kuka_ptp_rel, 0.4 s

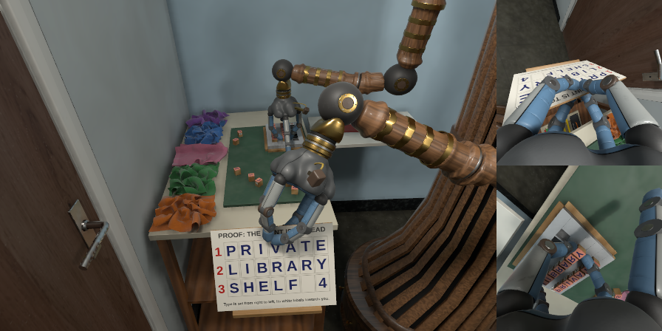R joints 56 2 -44 99 1 -101 -14, 534 -348 839, -2 0 -100, 100 5 -2, 20, tips 0 -20 180, 135 0 167, 0 20 179, -141 0 162. L joints -49 -11 49 125 -19 -88 -141, 587 402 1028, 48 43 -76, 58 49 65, 4, tips 0 12 175, 11 0 175, 0 -12 176, -11 -1 176. Torso joints 556. Base. Camera 575 835 1484, 9 -83 -55, -100 -6 -8

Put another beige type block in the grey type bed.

R: PTP_REL {A1 -0.03, A2 0.01, A3 -0.01, A4 -0.06, A5 0.00, A6 0.04, A7 0.04}
R: GRIP(29.5)
R: SET_thumb({thumb_x 0.0, thumb_y -3.2, thumb_z 0.3})
R: SET_index({index_x -3.4, index_y 0.0, index_z 2.2})
R: SET_middle({middle_x -0.1, middle_y 4.6, middle_z 0.3})
L: GRIP(0.0)
